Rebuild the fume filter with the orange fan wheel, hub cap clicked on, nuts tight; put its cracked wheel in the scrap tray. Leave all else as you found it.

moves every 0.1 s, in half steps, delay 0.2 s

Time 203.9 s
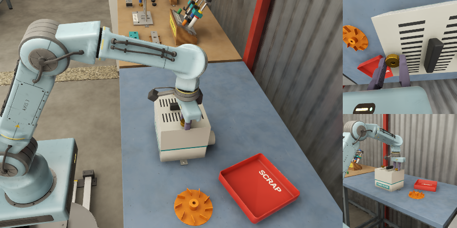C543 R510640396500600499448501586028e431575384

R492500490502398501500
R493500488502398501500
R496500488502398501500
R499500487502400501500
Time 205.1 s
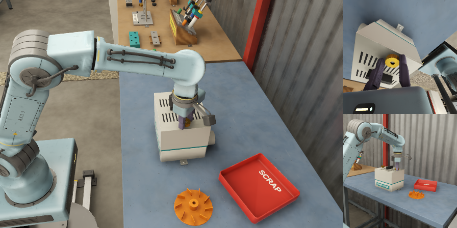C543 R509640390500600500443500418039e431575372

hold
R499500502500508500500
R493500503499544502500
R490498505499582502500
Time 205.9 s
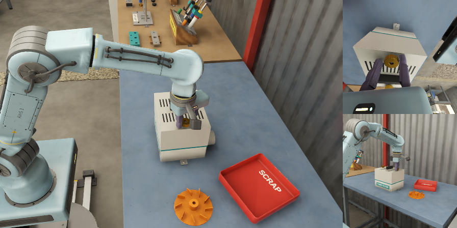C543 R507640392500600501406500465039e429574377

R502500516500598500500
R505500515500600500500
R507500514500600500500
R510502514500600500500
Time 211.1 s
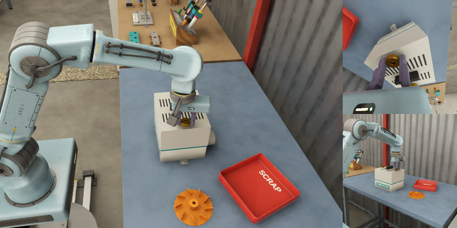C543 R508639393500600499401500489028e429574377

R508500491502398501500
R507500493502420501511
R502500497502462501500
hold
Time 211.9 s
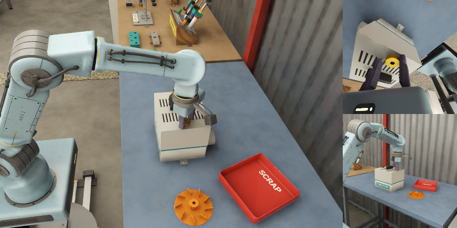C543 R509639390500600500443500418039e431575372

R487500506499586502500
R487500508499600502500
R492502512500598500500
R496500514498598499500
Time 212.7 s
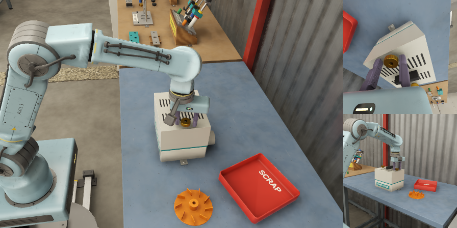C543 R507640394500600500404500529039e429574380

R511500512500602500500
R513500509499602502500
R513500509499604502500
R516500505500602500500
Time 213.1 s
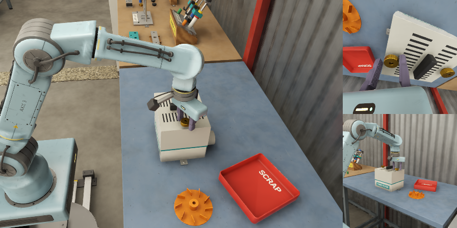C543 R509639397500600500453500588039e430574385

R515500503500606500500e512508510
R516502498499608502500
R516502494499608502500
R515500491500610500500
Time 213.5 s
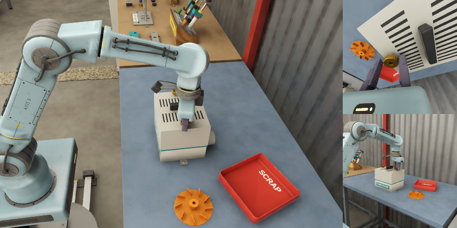C543 R513640397500600500530500595039e433576388

R512500489500610500500
R509500487499610502500
R507500485499612502500
R504500483500612500500
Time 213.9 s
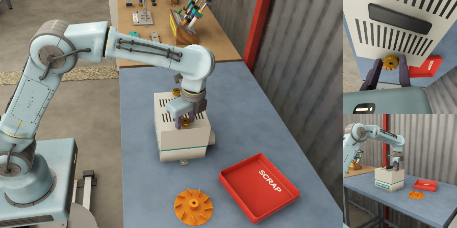C543 R515640395500600500591500541039e435578392

R499500483500614500500
R496500483500610500500
R494500484499612502500
R489500488499610502500
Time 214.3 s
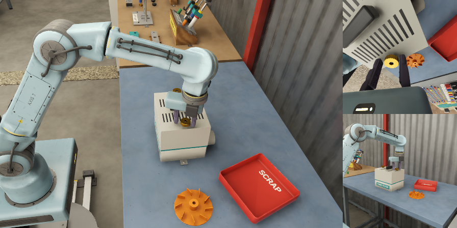C543 R516640391500600500590500457039e435578395

R487500491498608499500
R487500494498592499461
R494500498500546500500
R498500499500514500500
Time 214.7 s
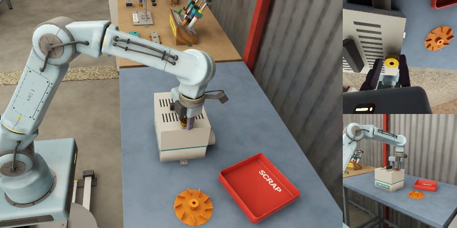C543 R513640389500600500530500405031e433578400

hold
hold
R499500497500498500500
R503500499500480500500
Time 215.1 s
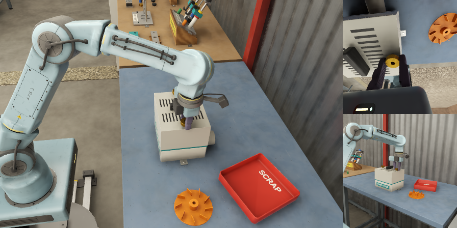C543 R513640390500600500528500404029e433578400

R507500504500438500500
R509500508500402500500
R508500510500390500500
R507500512501392498500
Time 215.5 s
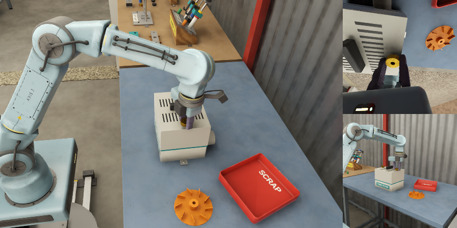C543 R514639391500600500573500431028e434578398

R504500512503394499500
R501500513502394501500
R499500513500392500500
R497500512501394498500
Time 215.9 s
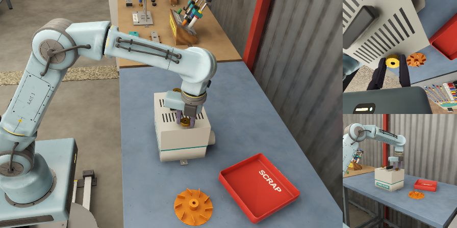C543 R515639393500600500600500505028e435578394

R494500513502392501500
R491500511502394501500
R490500508503392499500
R488500507502392501500
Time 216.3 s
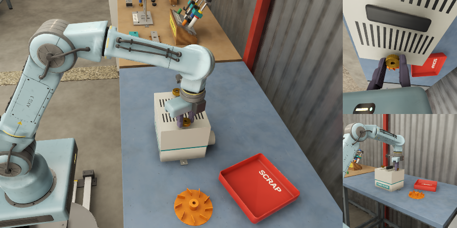C543 R514639396500600500564500577028e434577390

R488500504502396501500
R487500501503394499500
R487500499503392499500
R488500497503394499500
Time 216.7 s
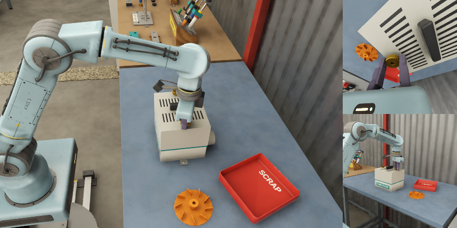C543 R511639397500600500489500599028e432575387

R489500495503396499500
R490500493503396499500
R492500490502396501500
R495500490502398501500
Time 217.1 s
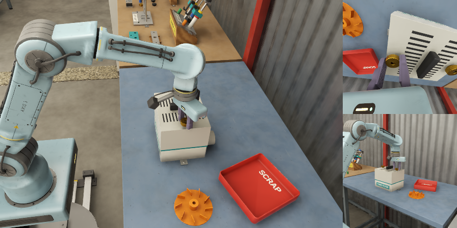C543 R509639395500600499428501569028e430574382

R498500489502400501500
R498500489502398501500
R500500488502398501500
R502500489502398501500
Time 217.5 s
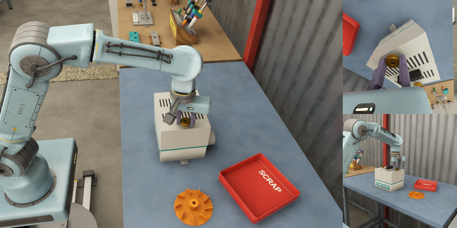C543 R508639393500600499400500498028e429574378

R505500492502398501500
R507500493502396501500
R506500494502422501510
R502500497502464501500
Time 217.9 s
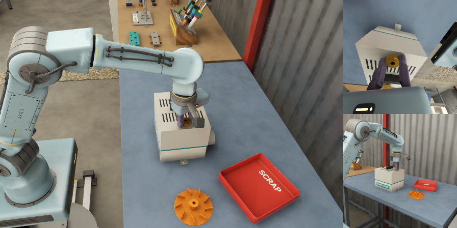C543 R509639390501600500431500428028e430575374

hold
R500500500
hold
hold
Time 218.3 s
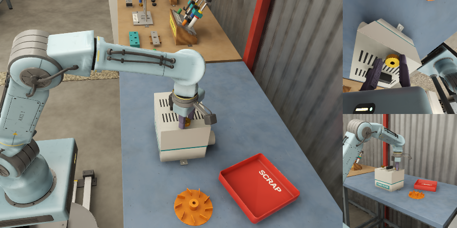C543 R509639390500600500443500418039e431575372

R493500503499542502500
R488500507499586502500
R489500510500600500500
R492500512500598500500
R496500514500596500500
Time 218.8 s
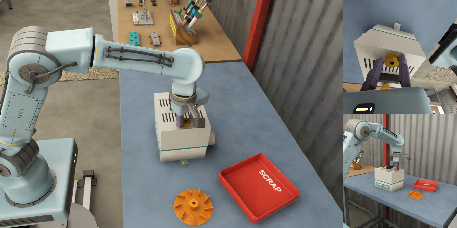C543 R507639392500600500406500466039e429574376

R500500514499598502500
R501500513499600502500
R505500515498598499500
R507500514498598499500
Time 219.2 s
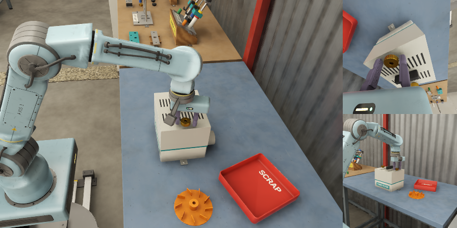C543 R507639394499600500405499530039e429574380

R510500514499602502500
R511500509499602502500
R515500507500604500500
R516500505500604500500
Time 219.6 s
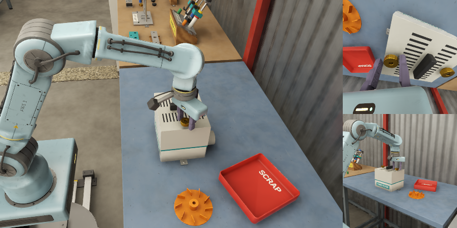C543 R509639397500600500453500588039e430574385

R516502501499606502500e514508511
R516500498500604500500
R516500494500608500500
R514500493499608502500
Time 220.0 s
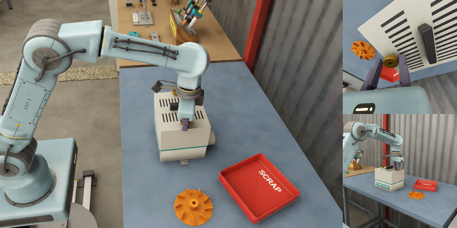C543 R513639397500600500530500595039e433576388

R512500489499612502500
R510500485500610500500
R507500485500612500500
R504502483500612500500
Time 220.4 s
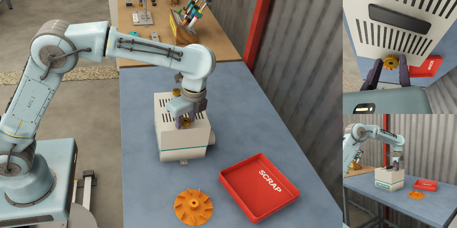C543 R515639395500600500591500540039e435578392

R499500483500612500500
R494500484499610502500
R492500487499608502500
R492500490500588500461
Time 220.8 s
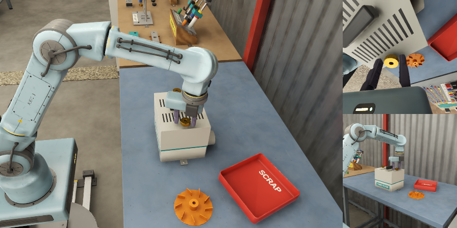C543 R515639391499600500586501449039e435578395

R496500495500544500500
hold
hold
hold
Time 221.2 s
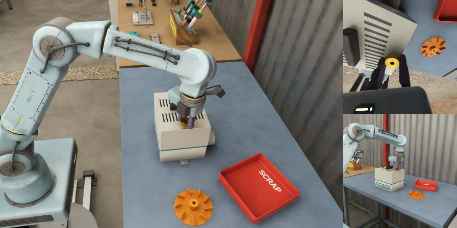C543 R514639390499600500567501426029e434578398

hold
R503500502498478499500
R505500508499434497500
R505500510501400498500
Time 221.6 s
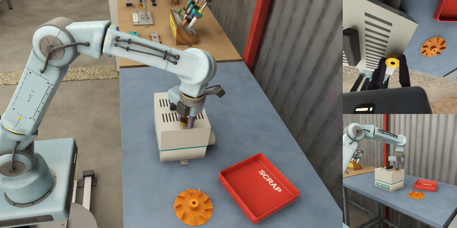C543 R514639391499600500576501435029e434578397

R503500514501390498500
R501500513501390498500
R499500513501392498500
R496500514501390498500
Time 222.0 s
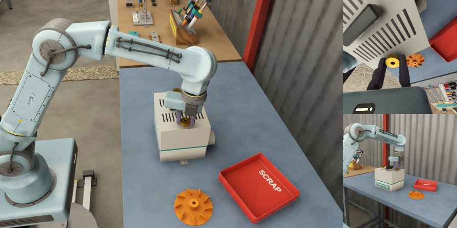C543 R515639393499600500600501500029e435578394

R492500512501392498500
R491500511503394499500
R490500508503394499500
R488500507503392499500
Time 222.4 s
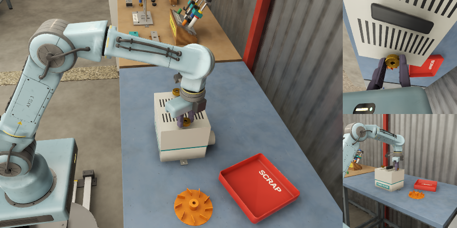C543 R514639396499600499568501573029e434577390

R488500504503394499500
R487500501503392499500
R487500499503392499500
R489500495504398500500
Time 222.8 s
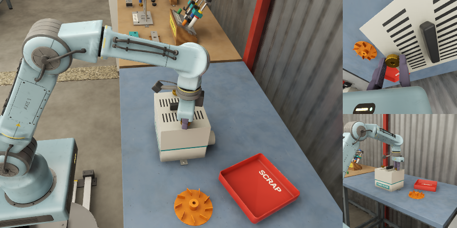C543 R511639397500600499482501598029e432575386

R490500493504398500500
R491500492502398501500
R492500490502396501500
R495500490502398501500
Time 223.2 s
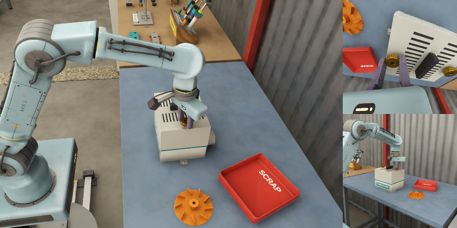C543 R508639395500600499418501557029e430574382

R498500489502396501500
R500500488502396501500
R502500489502398501500
R505500489502398501500
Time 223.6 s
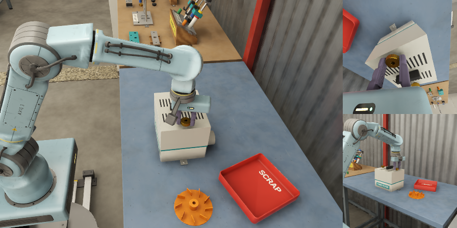C543 R508639393500600499400500492029e429574378

R507500490502398501500
R507500493502402501510
R505500496502432501500
R504500498500472500500
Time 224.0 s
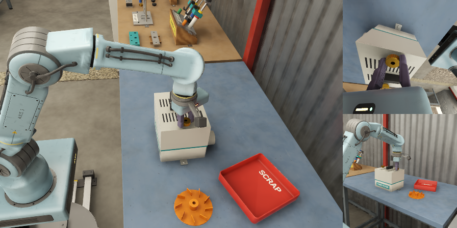C543 R509639390500600500438500421037e431575373

hold
hold
hold
R496500502500544500500
R490500505500586500500
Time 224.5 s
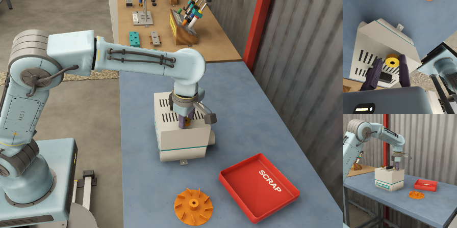C543 R509639390500600500443500418039e431575373

R487500508500598500500
R491500511499600502500
R496500514499600502500
R499500516500600500500
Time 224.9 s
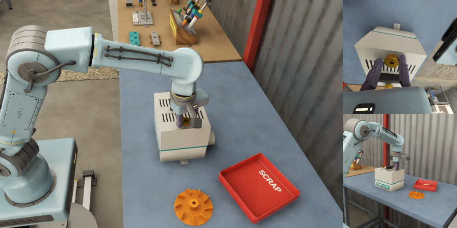C543 R507639392500600500404500473039e429574377

R502500516500598500500
R505500515500598500500
R507500514499600502500
R508500513499604502500
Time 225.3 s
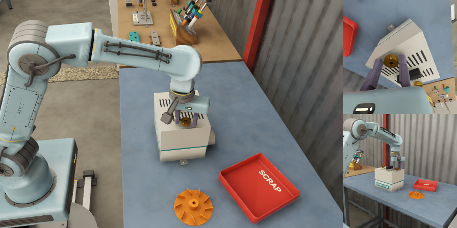C543 R507639395500600501407500538039e429574381

R512502510499604502500
R515500507500602500500e511508512
R516500505498604499500
R516500501499604502500
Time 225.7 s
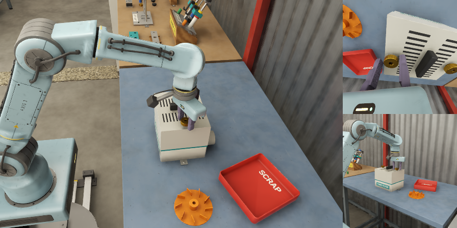C543 R510639397500600501462499592039e431575385

R517500499499606502500
R516502494499606502500
R513500492500608500500
R512500489500612500500
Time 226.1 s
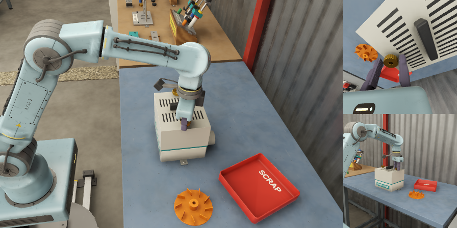C543 R513639397500600500540500592039e434577389

R510500488500612500500
R507502485500610500500
R502500482499612502500
R499500483499610502500
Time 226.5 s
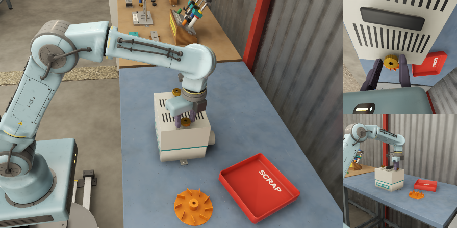C543 R516639395500600500595500530039e435578393

R495500485500608500500
R492500487500610500500
R492500490500586500461
R496500495500544500500
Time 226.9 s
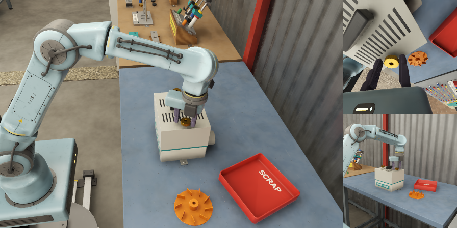C543 R515639391500600500586500449039e434578397

hold
hold
hold
hold
